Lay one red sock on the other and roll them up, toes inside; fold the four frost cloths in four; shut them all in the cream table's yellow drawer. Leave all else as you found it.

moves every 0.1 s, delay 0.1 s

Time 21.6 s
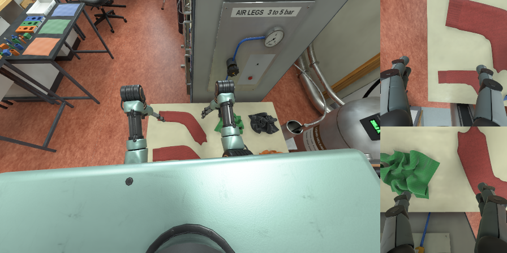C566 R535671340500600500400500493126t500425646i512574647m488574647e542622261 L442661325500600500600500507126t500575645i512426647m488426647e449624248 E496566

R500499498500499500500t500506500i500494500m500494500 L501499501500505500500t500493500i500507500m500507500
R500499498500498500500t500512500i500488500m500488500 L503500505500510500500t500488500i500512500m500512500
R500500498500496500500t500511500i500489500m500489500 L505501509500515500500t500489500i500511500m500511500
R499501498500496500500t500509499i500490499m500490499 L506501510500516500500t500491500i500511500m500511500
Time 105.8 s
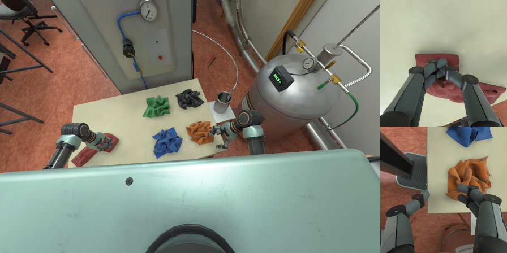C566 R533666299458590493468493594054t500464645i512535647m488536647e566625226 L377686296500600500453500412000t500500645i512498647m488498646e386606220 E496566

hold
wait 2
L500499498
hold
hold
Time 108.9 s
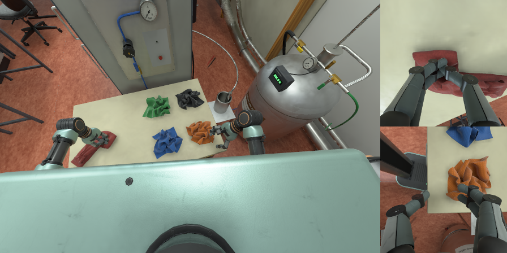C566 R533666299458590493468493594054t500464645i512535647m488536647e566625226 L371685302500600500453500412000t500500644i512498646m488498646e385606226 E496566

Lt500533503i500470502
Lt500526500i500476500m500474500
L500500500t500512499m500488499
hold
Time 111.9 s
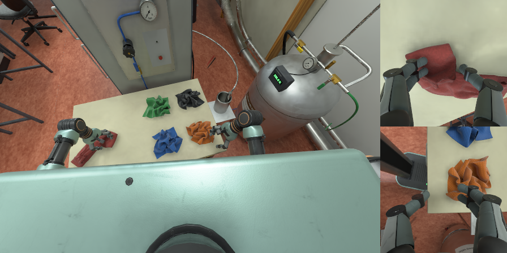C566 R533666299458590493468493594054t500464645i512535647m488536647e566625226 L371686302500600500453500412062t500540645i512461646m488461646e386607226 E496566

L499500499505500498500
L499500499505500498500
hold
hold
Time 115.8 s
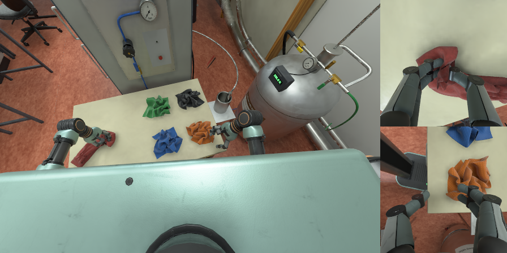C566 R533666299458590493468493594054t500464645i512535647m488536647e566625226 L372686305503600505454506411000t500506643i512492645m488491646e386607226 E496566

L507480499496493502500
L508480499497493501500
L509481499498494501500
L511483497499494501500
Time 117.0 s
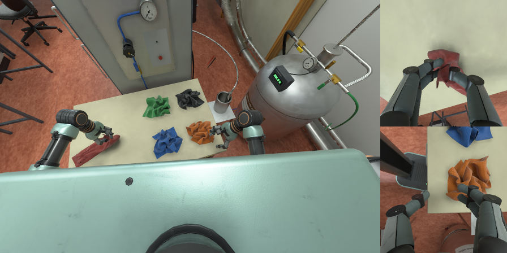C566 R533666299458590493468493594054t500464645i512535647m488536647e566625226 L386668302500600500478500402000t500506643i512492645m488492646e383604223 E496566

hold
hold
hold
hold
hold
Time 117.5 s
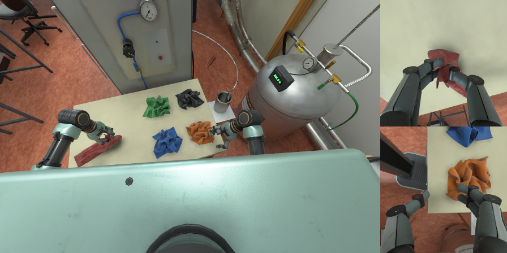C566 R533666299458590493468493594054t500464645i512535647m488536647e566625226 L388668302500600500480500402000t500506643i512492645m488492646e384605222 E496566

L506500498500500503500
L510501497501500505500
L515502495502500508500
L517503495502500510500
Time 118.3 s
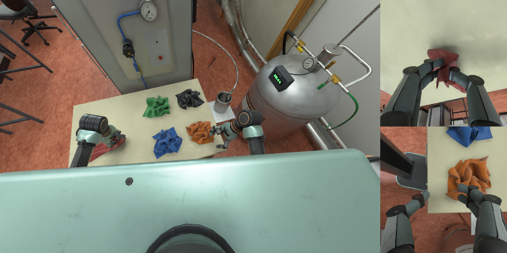C566 R532666299458590493468493594054t500464645i512535647m488536647e566625226 L397671300482598504479500402000t500506643i512492645m488492646e400616218 E496566

L517506494502500510500
L516507493502500510500
L515507493502501510500
L514508493502501509500
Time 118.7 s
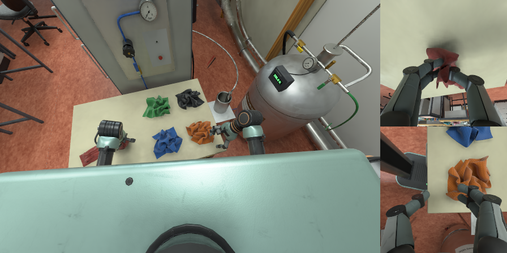C566 R532666299458590493468493594054t500464645i512535647m488536647e565625226 L403674297468594507479500402000t500506643i512492645m488492646e419623214 E496566

L514509493502501509500
L514510492502501509500
L514511492502502509500
L513511492502502509500
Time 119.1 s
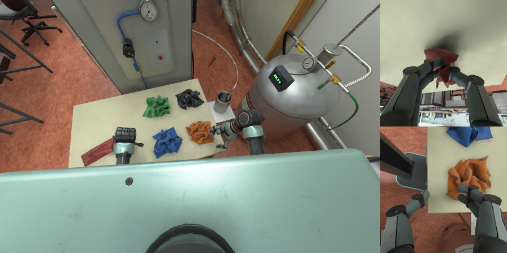C566 R532666299458590493468493594054t500464645i512535647m488536647e565625226 L409678295457590510478500403000t500506643i512492645m488492645e437624210 E496566

L510508494502501507500
L507506495501501505500
L503503498
L501501499
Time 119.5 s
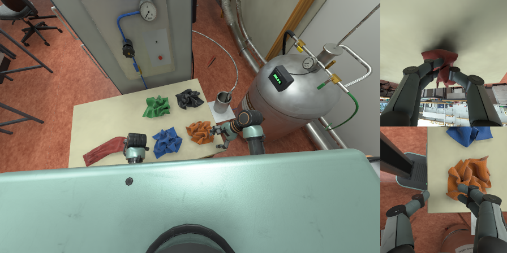C566 R532666299458590493468493594054t500464645i512535647m488536647e565625226 L412681293449585512476500403000t500506643i512492645m488492645e450623207 E496566

hold
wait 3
L499500499
L498500499501499500500
hold
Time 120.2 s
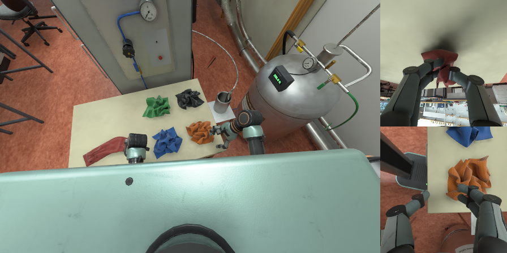C566 R532666299458590493468493594054t500464645i512535647m488536647e565625226 L412681293449585513476500403000t500506643i512492645m488492645e451622207 E496566

L500500499500500500500
hold
L500499499
L500498499
R500498499e501507502 Le502506499
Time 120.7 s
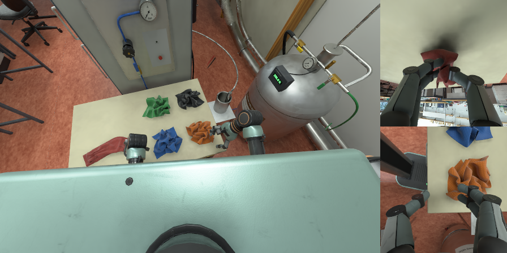C566 R532666299458590493468493594054t500464645i512535647m488536647e565625226 L412681293449585513476500403000t500506643i512492645m488492645e450622207 E496566

Re501514503 Le504512499
Re502518504 Le504517499
Re502519505 Le504517500
Re502519506 Le504518500
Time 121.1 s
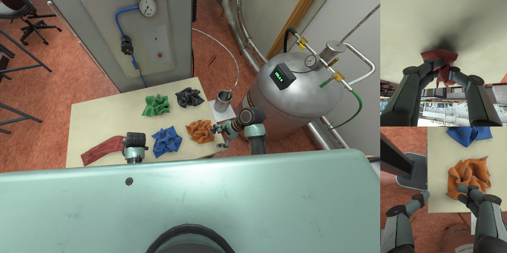C566 R532661299458590493468493594054t500464645i512535647m488536647e566624227 L412676293449585513476500403000t500506643i512492645m488492645e451621206 E496566

R500499500e502518506 Le504517501
R500500500e502515505 Le504514501
Re501511504 L500500500
hold
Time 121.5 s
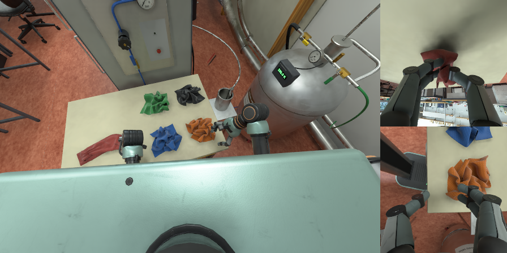C566 R532654300458590493468493594054t500464645i512535647m488536647e567625229 L412669293449585513476500403000t500506643i512492645m488492645e453621206 E496566

hold
hold
hold
L499498499499500496500
L498497499498499491500
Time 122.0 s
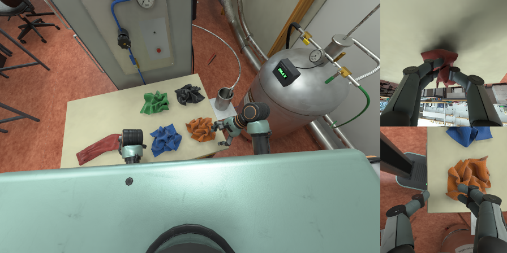C566 R532654300458590493468493594054t500464645i512535647m488536647e567626229 L412669293449585513476500403000t500506643i512492645m488492645e453622207 E496566

L497497500498498486500
L496497501497498483500
L496496501496499482500
L496496500496499481500
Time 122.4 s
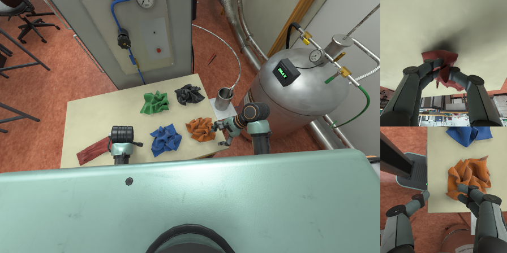C566 R532654300458590493468493594054t500464645i512535647m488536647e567626229 L412668293464593509478501402000t500506643i512492645m488492645e437624209 E496566

L497497500496499481500
L497497500496498481500
L497497500496498481500
L497498499496499481500
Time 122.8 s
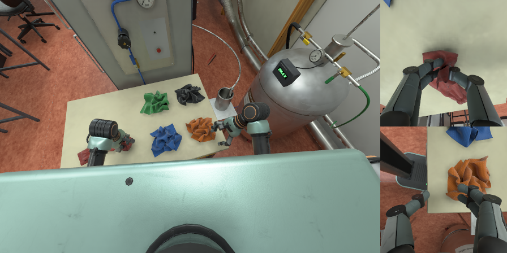C566 R532654300458590493468493594054t500464645i512535647m488536647e567626229 L411667293488599503480501402000t500506643i512492645m488492645e410619213 E496566

L497498500496499480500
L498499500497498481500
L498499500497498481500
L498500499497498481500
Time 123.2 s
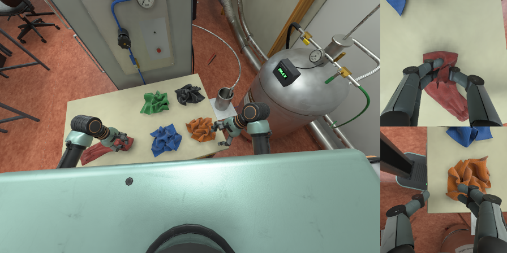C566 R533654300458590493468493594054t500464645i512535647m488536647e567626229 L410666293515599498482500402000t500506643i512492645m488492645e390608216 E496566

L497499500498498481500
L497500499498497481500
L497500499497498481500
L497500499497498481500
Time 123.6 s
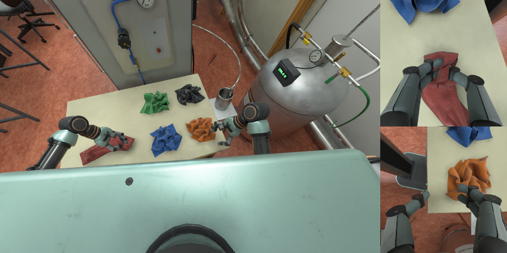C566 R533654300458590493468493594054t500464645i512535647m488536647e567626229 L409666293540592495486501401000t500506643i512492645m488492645e381600218 E496566

L497500500498498481500
L497500499498497482500
L498501499498497482500
L497501499498497482500
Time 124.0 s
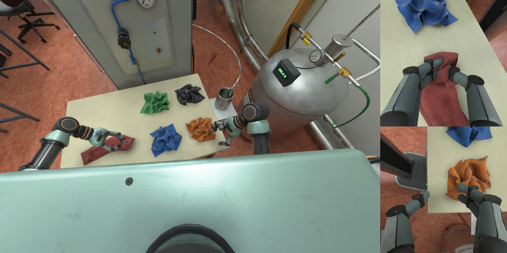C566 R533654300458590493468493594054t500464645i512535647m488536647e567626229 L408666294563577494489501401000t500506643i512492645m488492645e380600221 E496566

L497502499498497482500
L497503499499497482500
L496505499499496482500
L496506499499496483500
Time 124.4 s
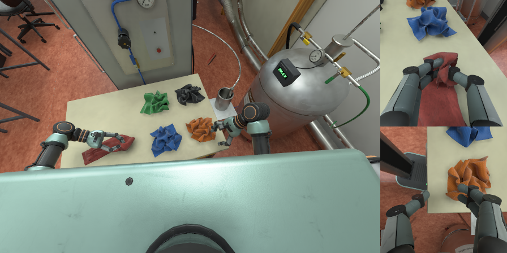C566 R533654300458590493468493594054t500464645i512535647m488536647e567626229 L406667294581558495494501400000t500506643i512492645m488492645e383604226 E496566

L498505499499497486500
L499503499499498490500
L500501499500499495500
hold
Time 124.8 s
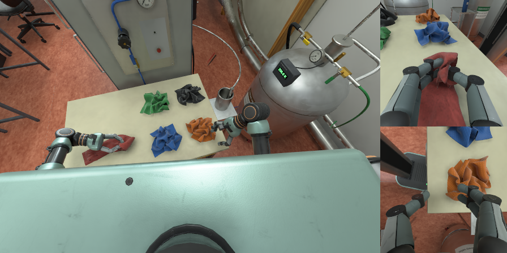C566 R533654299458590493468493594054t500464645i512535647m488536647e567626229 L405669294591541499499500400000t500506643i512492645m488492645e387608233 E496566

hold
hold
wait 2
L501498499
hold
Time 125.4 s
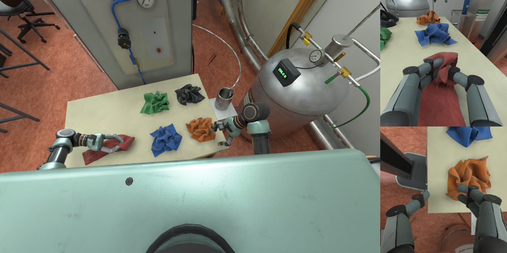C566 R533654299458590493468493594054t500464645i512535647m488536647e567626229 L405669294592539499499501400000t500506643i512492645m488492645e388608234 E496566

hold
hold
L500501500
L498502500
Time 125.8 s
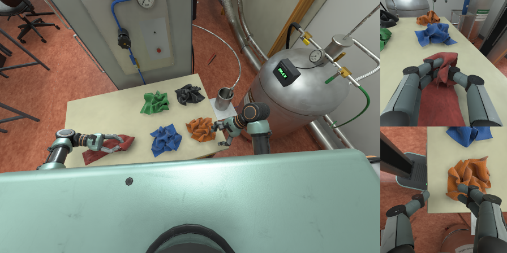C566 R533654300458590493468493594054t500464645i512535647m488536647e567626229 L405669294592539499499500400000t500506643i512492645m488492645e387608234 E496566

L497504500500500499500
L495504500
L495504500500500499500
L494504499
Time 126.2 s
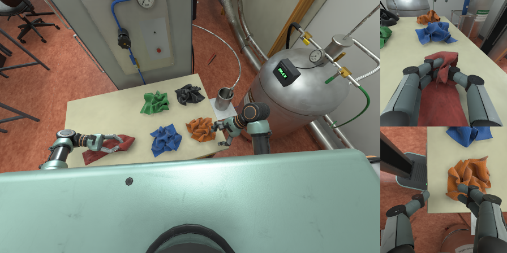C566 R533654300458590493468493594054t500464645i512535647m488536647e567626229 L403671294592538499499500400000t500506643i512492645m488492645e388608237 E496566

L495504499
L495503500500500500500
L494503500500499500500
L494503500
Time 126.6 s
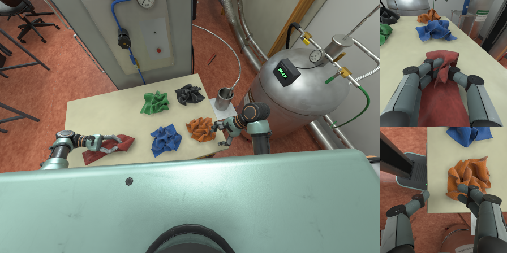C566 R533654300458590493468493594054t500464645i512535647m488536647e567626229 L401673294593537500499500400000t500506643i512492645m488492645e389608241 E496566

L495502500
L497501500
hold
hold
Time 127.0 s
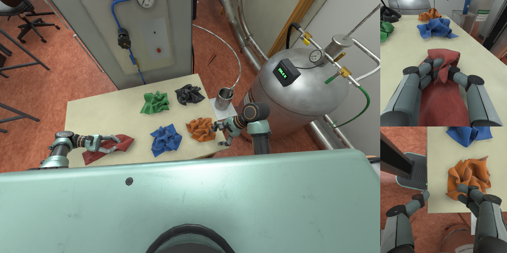C566 R533654299458590493468493594054t500464645i512535647m488536647e567626229 L399674294593538500500500400000t500506643i512492645m488492645e389608245 E496566

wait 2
L500499499
Lt500486492i500512494m500513494
Lt500502499i500497499m500498499
L501498500t500521502i500481501m500481501
Lt500526503i500477502m500478501
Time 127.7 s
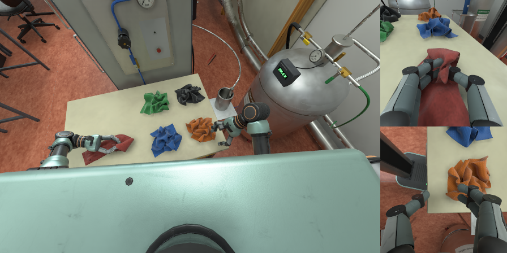C566 R533654299458590493468493594054t500464645i512535647m488536647e567626229 L399674294593538500500500400000t500507643i512491645m488490645e389607245 E496566

L501498499t500526502i500477501m500478501
L502498499500501501500t500513501i500488501m500488501
Li500495500m500495500
L501498499
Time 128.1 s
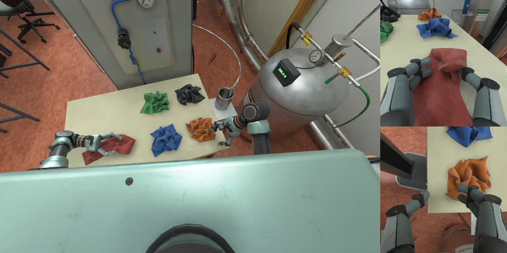C566 R533654299458590493468493594054t500464645i512535647m488536647e567626229 L399674294592538499499500400050t500534645i512467647m488468647e389608244 E496566

L501498499
L501498499500501500500
hold
L502498500
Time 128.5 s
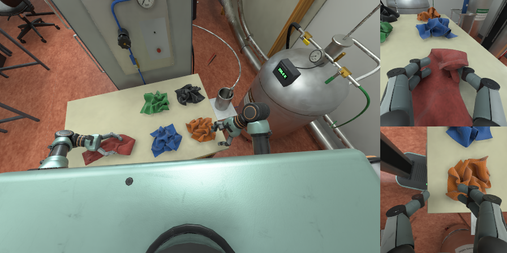C566 R533654299458590493468493594054t500464645i512535647m488536647e567626229 L399673294592539499498500400050t500534646i512467647m488467647e389608244 E496566

hold
L501498500500501501500
L501498499
hold
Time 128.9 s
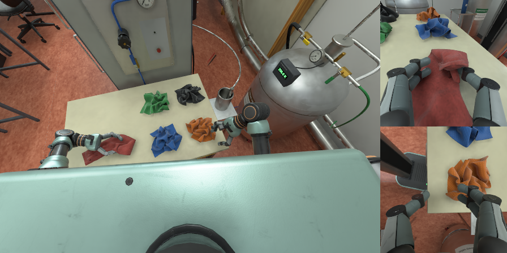C566 R533654299458590493468493594054t500464645i512535647m488536647e567626229 L399673295592539498497500400050t500534646i512467647m488467647e389608244 E496566

hold
hold
hold
L498492500501501505500t500508500i500492500m500491500
L494486500501502510500t500516500i500483500m500483500
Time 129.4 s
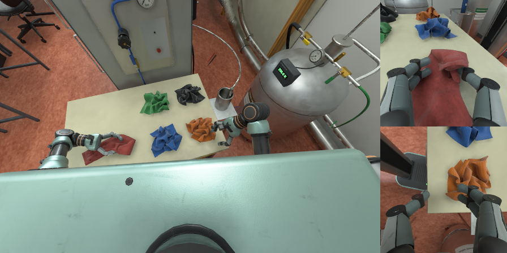C566 R533654299458590493468493594054t500464645i512535647m488536647e567626229 L399673294592540498497500400051t500535646i512467647m488467647e389608244 E496566

L492480500501502515500t500523500i500476500m500476500
L493479500501502517500t500523500i500476500m500477500
L496480500502502518500m500484499
L500483500502503518500t500509499
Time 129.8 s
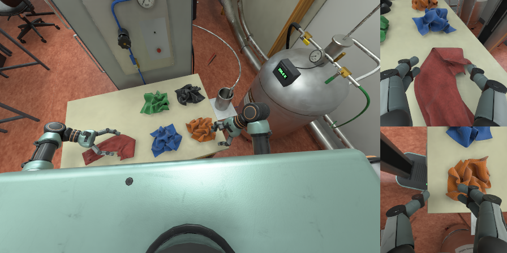C566 R533654299458590493468493594054t500464645i512535647m488536647e567626229 L396666295581559495494500400102t500560646i512441647m488441647e382603233 E496566

L503486500503504518500
L504486500503504519500
L505487499503504519500m500499500
L506488499503504518500
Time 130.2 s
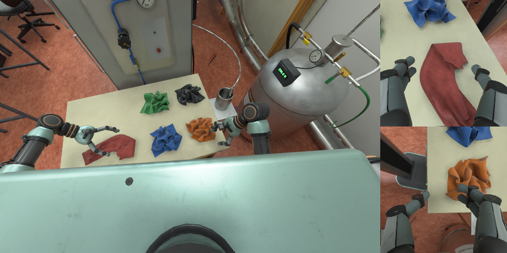C566 R533654300458590493468493594054t500464645i512535647m488536647e567626229 L396661295562578494489501401112t500565645i512437647m488437646e375594224 E496566

L507490499503505518500
L507491499503504518500
L508492500503504518500
L508493499503504518500
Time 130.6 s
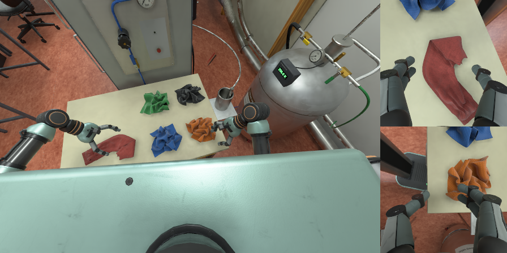C566 R533654300458590493468493594054t500464645i512535647m488536647e567626229 L398658295539592494482501402112t500566645i512436647m488436646e371588221 E496566

L508495499503504518500
L508496498504504518500
L509498499505505518500
L510499498505505518500
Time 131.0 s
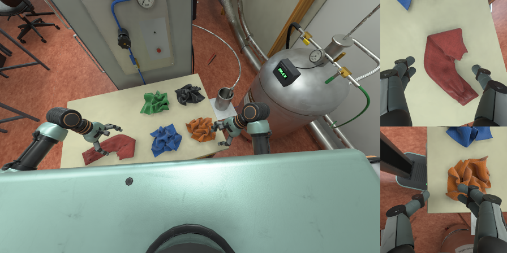C566 R533654300458590493468493594054t500464645i512535647m488536647e567626229 L400656295515599497476501403112t500566645i512436647m488436646e373592219 E496566

L511499498505505518500
L510498498505504518500
L508498498504503515500
L506498498503502511500
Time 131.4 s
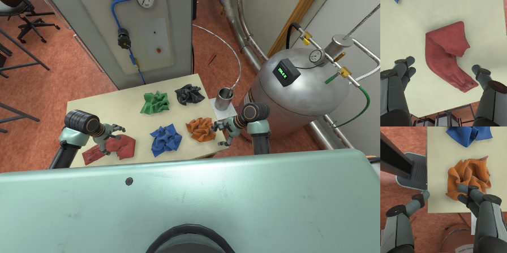C566 R533654300458590493468493594054t500464645i512535647m488536647e567626229 L404656294490599504469501405112t500566645i512436647m488436646e388607216 E496566

L503499498
hold
hold
hold
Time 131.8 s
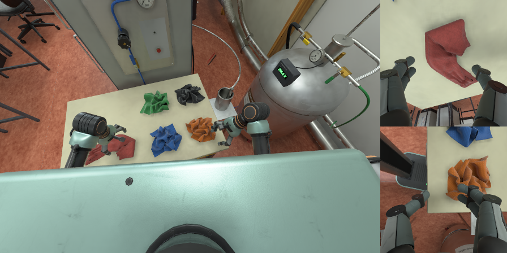C566 R532654300458590493468493594054t500464645i512535647m488536647e567626229 L405656294484598506468500405112t500566645i512436647m488436646e397614215 E496566

hold
L500499496501496499500t500490500i500507499m500509500
L499500492501491498500t500487500i500511499m500513500
L497501487501487497500i500511499m500513500
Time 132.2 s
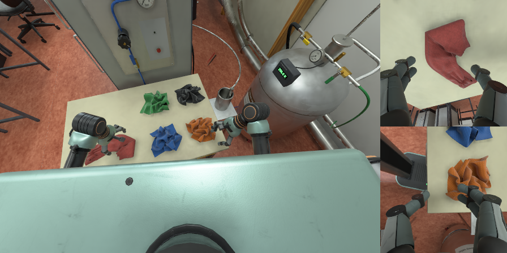C566 R532654300458590493468493594054t500464645i512535647m488536647e567626229 L404656293484599506471501404103t500561645i512440647m488440646e396613214 E496566

L497502485502485497500t500493500i500512500m500513500
L497504485502483496500i500513500m500513500
L498506486502482496500t500496500i500506500m500506500
L497507488502483496500t500494500i500506500m500505500
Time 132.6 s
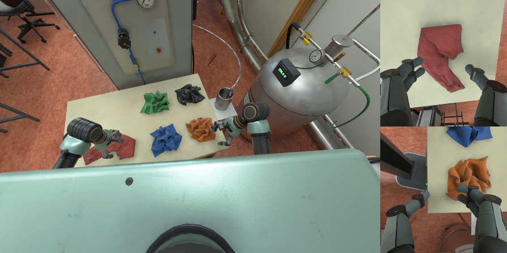C566 R533654300458590493468493594054t500464645i512535647m488536647e567626229 L403658288488599505493504400079t500552645i512455646m488456646e388605210 E496566

L498507489502483496500t500491500i500504500m500503500
L498509491502483496500t500500501i500503500
L498510492502483496500t500493500i500509500m500510500
L498511493502483496500t500496500i500501500m500501500
